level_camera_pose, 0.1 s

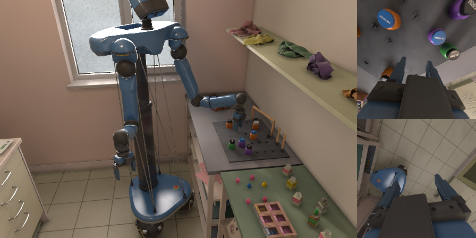R -306 955 1078, 0 100 -7, -70 -5 -71, 94. L 401 974 1560, 0 100 0, -67 0 -75, 54. Base. Camera 1947, -1 50 87, 100 2 0
R423739520500600493430495429094 L600744640500600500433500425054 B500500500

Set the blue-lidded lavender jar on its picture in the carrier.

R424739520 L603744629500600500435500424054
